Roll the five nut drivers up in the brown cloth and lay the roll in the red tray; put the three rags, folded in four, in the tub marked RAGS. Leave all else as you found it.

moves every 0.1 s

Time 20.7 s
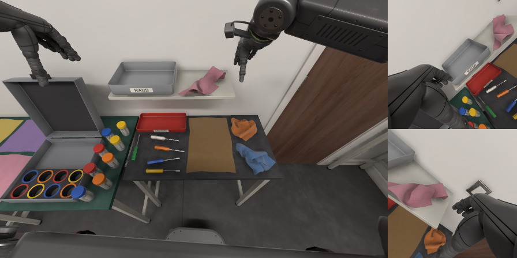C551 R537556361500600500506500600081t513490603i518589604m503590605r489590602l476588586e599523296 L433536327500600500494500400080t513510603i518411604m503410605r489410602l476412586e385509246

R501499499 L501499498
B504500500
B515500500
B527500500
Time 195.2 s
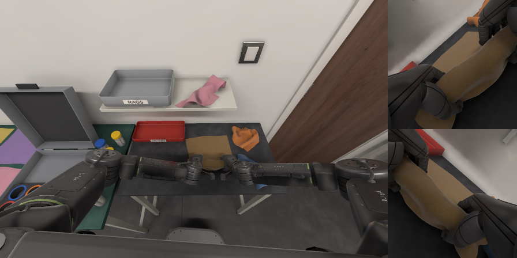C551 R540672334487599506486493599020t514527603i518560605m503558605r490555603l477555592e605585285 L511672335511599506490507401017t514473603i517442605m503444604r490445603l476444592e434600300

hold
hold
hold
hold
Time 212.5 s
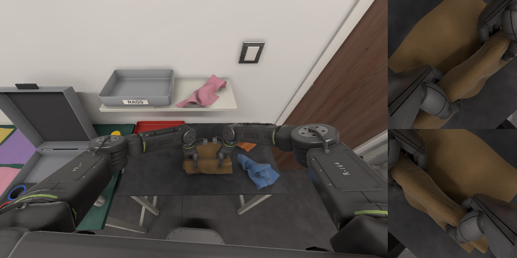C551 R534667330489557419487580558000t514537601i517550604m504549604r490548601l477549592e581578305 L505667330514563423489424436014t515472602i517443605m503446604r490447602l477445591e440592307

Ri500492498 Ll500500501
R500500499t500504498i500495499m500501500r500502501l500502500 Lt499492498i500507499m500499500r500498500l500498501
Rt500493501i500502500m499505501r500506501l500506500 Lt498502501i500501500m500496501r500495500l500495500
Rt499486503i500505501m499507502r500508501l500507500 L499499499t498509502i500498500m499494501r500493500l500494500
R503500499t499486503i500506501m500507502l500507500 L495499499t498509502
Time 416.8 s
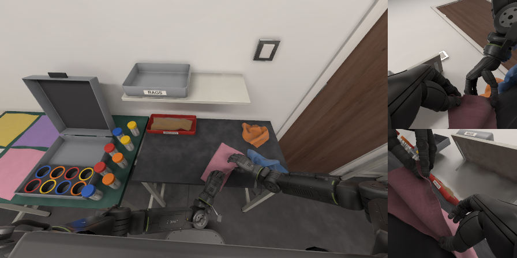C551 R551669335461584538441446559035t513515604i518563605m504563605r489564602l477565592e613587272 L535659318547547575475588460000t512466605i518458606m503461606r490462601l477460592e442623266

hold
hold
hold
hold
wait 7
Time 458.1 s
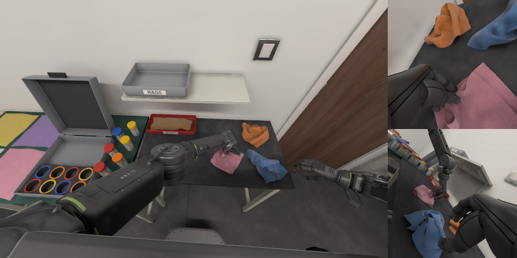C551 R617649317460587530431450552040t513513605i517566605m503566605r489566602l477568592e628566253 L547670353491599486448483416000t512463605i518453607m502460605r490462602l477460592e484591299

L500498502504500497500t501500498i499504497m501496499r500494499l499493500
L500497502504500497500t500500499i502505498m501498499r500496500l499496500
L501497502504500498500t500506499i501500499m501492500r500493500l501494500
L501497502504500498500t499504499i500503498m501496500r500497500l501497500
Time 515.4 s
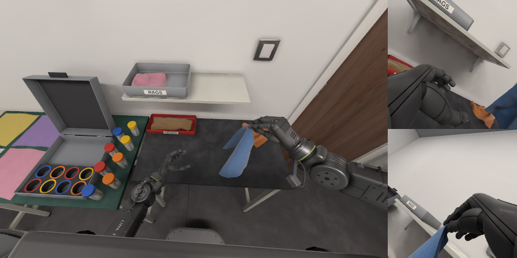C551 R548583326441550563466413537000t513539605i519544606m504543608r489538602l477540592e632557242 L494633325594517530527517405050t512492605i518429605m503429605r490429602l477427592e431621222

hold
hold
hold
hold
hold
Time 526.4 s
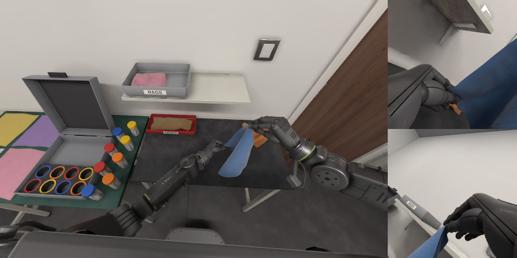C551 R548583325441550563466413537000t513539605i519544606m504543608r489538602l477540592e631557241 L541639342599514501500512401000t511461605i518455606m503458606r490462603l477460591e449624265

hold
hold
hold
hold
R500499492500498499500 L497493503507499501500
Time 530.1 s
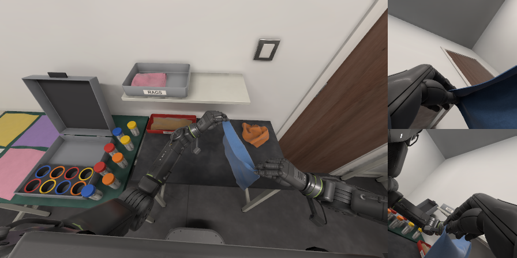C551 R553607300427557537449418526000t512539605i519544606m504543608r489538602l477540592e632551239 L534607355594517530484599495000t511461605i517455606m503458606r490462603l477460591e457619277

hold
hold
hold
hold
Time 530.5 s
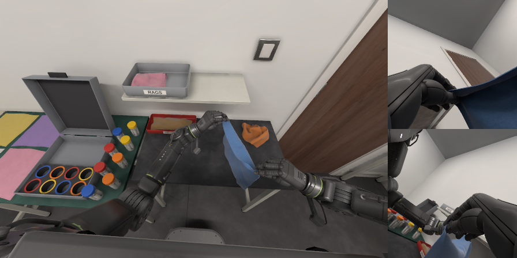C551 R553607300427557537449418526000t512539605i519544606m504543608r489538602l477540592e632551239 L534607355594517530484599495000t511461605i517455606m503458606r490462603l477460591e456619277

hold
hold
hold
hold
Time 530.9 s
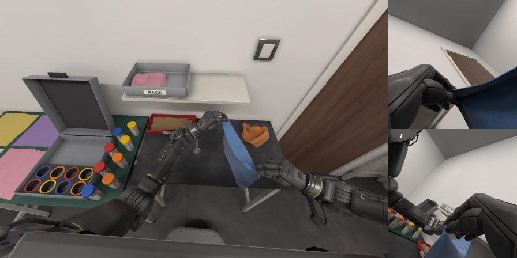C551 R553607300427557537449418526000t512539605i519544606m504543608r489538602l477540592e632551239 L534607355594517530484599495000t511461605i517455606m503458606r490462603l477460591e456619277

hold
hold
hold
hold
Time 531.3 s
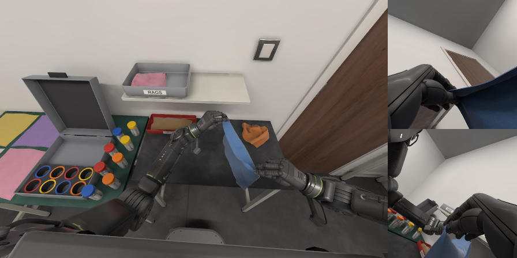C551 R553607300427557537449418526000t512539605i519544606m504543608r489538602l477540592e632551239 L534607355594517530484599495000t511461605i517455606m503458606r490462603l477460591e456619277

hold
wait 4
R496504500 L496505501501500498500
R494510501 L493511504502500496500e500496508
R493514501 L491515506502500494500e500494512
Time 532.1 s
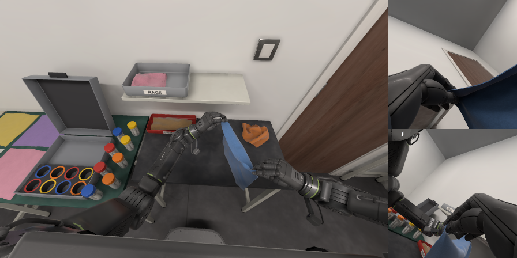C551 R552609300427557537449418526000t512539605i519544606m504543608r489538602l477540592e632553239 L533609356594514530487599496000t511461605i517455606m503458606r490462603l477460591e457619277

R492515502 L489516508502500494500e499493514
R487513507 L485514511e499492515
R481512512 L480512514501500498500e497492516
R477510515t502513495i498490496 L477511516e495491517
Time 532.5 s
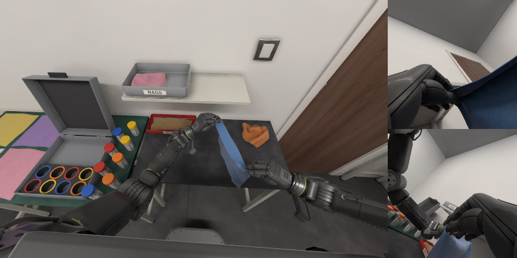C551 R547614303427557537449418526000t512539605i519544606m504543608r489538602l477540592e631563239 L528614360595509530492600498000t511461605i517455606m503458606r490462603l477460591e456616282

R475510516t502515494i498489496m500491495 L475511516500500500500e494490517
R474513514t502518493i498488495 L473513514499500504500
R472517511t503520491i497487494m500490494 L472516512497500508500
R470519509t503523490i496486494m501489494e486535512 L470517510497500511500
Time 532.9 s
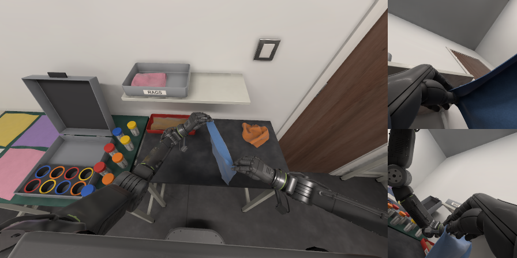C551 R538620309427557537449418526000t511540604i517544606m501542607r489538602l477540592e627576241 L519620365594515530486599496000t511461605i517455606m503458606r490462603l477460591e452614287

R469520509t504524489i497484493e484534513 L470519509496500512500
R468522505e482534512 L468521505496499515500
R467525501e480534509 L467523502495499517500
R467526498e479533506 L466524498494500518500
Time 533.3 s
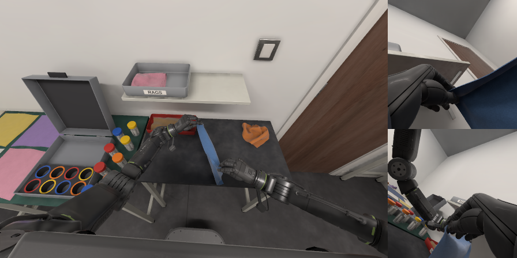C551 R526628310427557537449418526000t511540604i518543606m501541607r489538602l477540592e621589245 L507628367589534529468594490000t511461605i517455606m503458607r490462603l477460591e443613287

R466526496e477532505 L467524496494500518500
R466526493e476531503 L467524494494500518500
R466527491e476530501 L467524492494500519500
R467527489e475528499 L468524490494500519500
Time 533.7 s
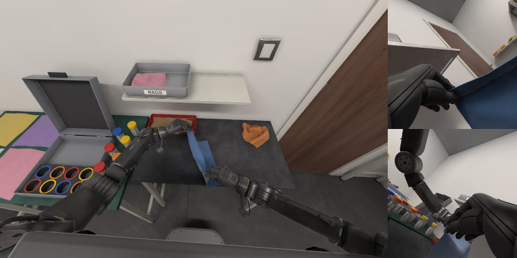C551 R514638309427557537449418526000t511540604i518543606m501541607r489538602l477540592e612600246 L496638365579556526447583483000t511461605i517454606m503458607r490462603l477460591e431612285

R468526488e474526498 L469524489494500518500
R471523489e476522498 L471521490495500516500
R474519490e479519499 L475518491496501513500
R477516492t504521491i498486494m503491495e481516499 L478515492497501511500
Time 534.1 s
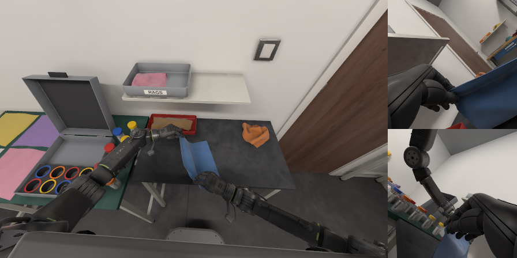C551 R505646305427557537449418526000t511540604i518543606m501541607r489538602l477540592e604609246 L486646362568570522434572479000t511461605i517454606m503457607r490462603l477460591e421610283

R478515492t504519492i498487494m503492495e481514499 L479514493497500511500
R478515492t503516494i498489496m502492496 L479514492497500511500
R480515492t502514495i496491496m500492496 L480513492497500510500
R486510494t501512496i495492497m500493496 L487509495498500507500
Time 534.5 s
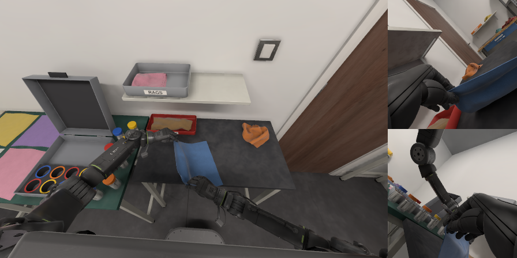C551 R497652303427557537449418526000t512540604i519543606m503541607r489538602l477540592e597614245 L479651360558579520425561476000t511461605i517454606m503457607r490462603l477460591e415608281

L494504497
L499500499
Rt502512496
Lt504476489
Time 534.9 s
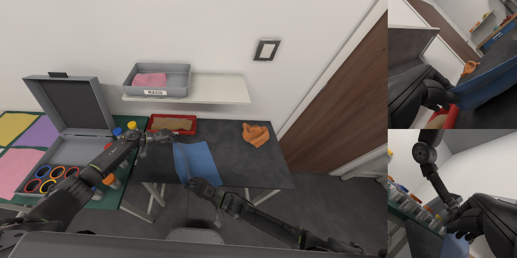C551 R496653302427557537449418526000t512540604i519543606m502541607r489538602l477540592e595615245 L477653359556581519423559475000t511461605i517454607m503457607r490462603l477460591e414607281

hold
hold
R501500499 L501499499
hold
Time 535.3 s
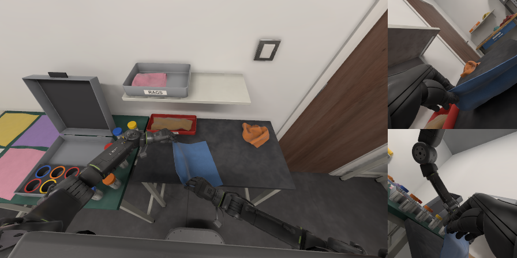C551 R496653302427557537449418526000t512540605i519543606m502542607r489538602l477540592e596615245 L477653359556581519423559475000t511461605i517454606m503457607r490462603l477460591e414607281

hold
hold
hold
hold
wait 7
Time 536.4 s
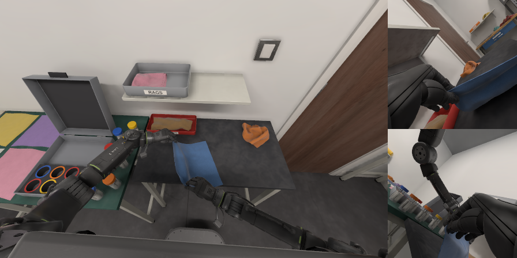C551 R496653302427557537449418526000t512540605i519543606m502542607r489538602l477540592e596615245 L477653359556581519423559475000t511461605i517454606m503457607r490462603l477460591e414607281

hold
hold
Rt502513495i498490496
Rt502512496
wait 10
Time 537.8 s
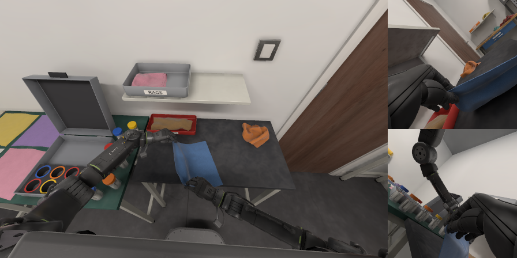C551 R496653302427557537449418526000t511540604i518544606m502542607r489538602l477540592e596615245 L477653359556581519423559475000t511461605i517454606m503457607r490462603l477460591e414607281

hold
hold
hold
hold
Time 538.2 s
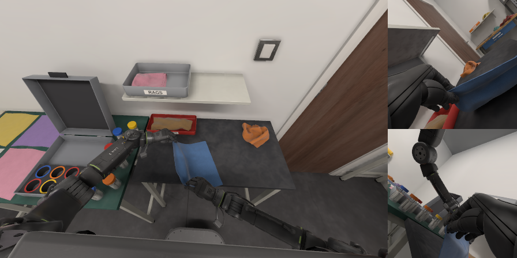C551 R496653302427557537449418526000t511540604i518544606m502542607r489538602l477540592e596615245 L477653359556581519423559475000t511461605i517454606m503457607r490462603l477460591e414607281

hold
hold
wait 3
Rt502512495
Rt502511496
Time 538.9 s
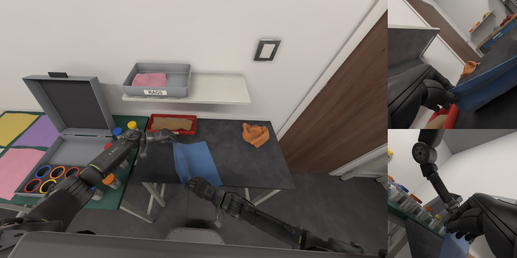C551 R496653302427557537449418526000t512540604i518544606m502542607r489538602l477540592e596615245 L477653359556581519423559475000t511461605i517454606m503457607r490462603l477460591e414607281

hold
hold
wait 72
R510498502500501500500 L510498502498501504500
R519496504500502499500 L520497505497502507500
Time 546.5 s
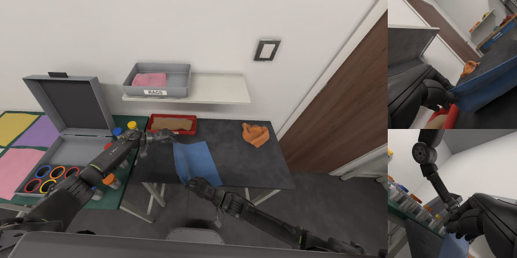C551 R497653303427557537449418526000t511540604i518544606m502542607r489538602l477540592e596615245 L478653360555582518422558475000t511461605i517454606m503457607r490462603l477460591e415607282

R526495505500503499500 L527496508497503510500
R528496505500503499500 L528497508497503511500
R530500506499502499500 L529500508497501511500
R531504507 L530503507497500511500
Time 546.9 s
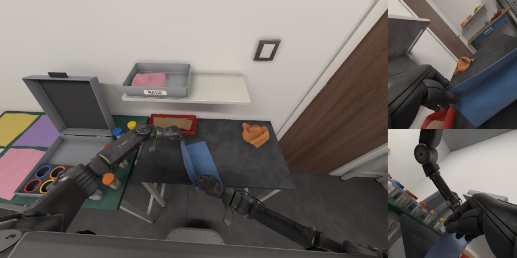C551 R506652305429559539449419528000t512540604i518544606m502542607r489538602l477540592e602611243 L487653362545589513415546476000t511461605i517454607m503457607r490462603l477460591e418603289

R532507508499500499500 L531506507498500511500
R532508508500500499500 L530507508498500511500
R530512507500500498500 L529511507497500511500
R527515506 L527513506497500511500
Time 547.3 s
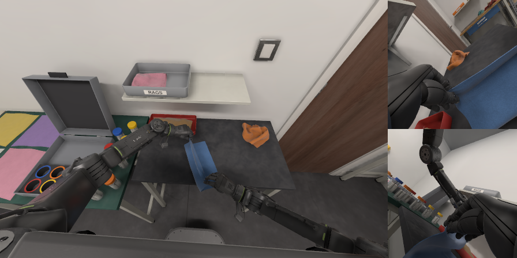C551 R518655308430560539448420529000t512540604i518544606m502542607r489538602l477540592e607607245 L498656365532594509409534474000t511461605i517454607m503457607r490462603l477460591e426601297

R525517505499500498500 L525516505497500511500
R524518506 L523517505498500511500
R521518505 L520516505498500510500
R517517504499500499500 L516514504498500509500
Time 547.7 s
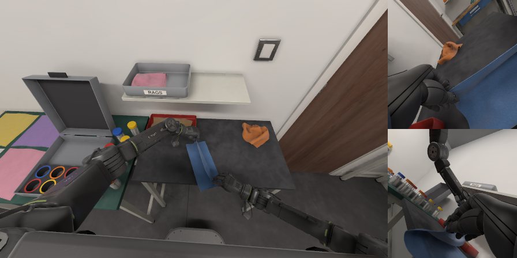C551 R527661310431561538447421529000t512540604i518544606m502542607r489538602l477540592e607606246 L506662367520598506406521473000t511461605i517454607m503457607r490462603l477460591e438598302

R513516503499500498500 L514514503498500508500
R511516503 L512514502498500508500
R509514502 L509512501499500507500
R506511501499501498500 L507509501499500506500
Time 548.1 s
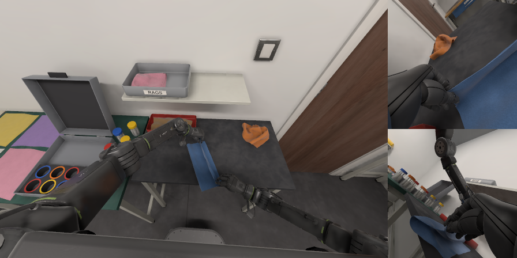C551 R531667312431562537445422530000t511540604i518544606m502542607r489538602l477540592e606607248 L510668369510599503404511473000t511461605i517454607m503457607r490462603l477460591e449597305

R504509500 L505508500499500505500
R503507500 L504507500499500504500
R502505500500500499500
R500502500500500499500
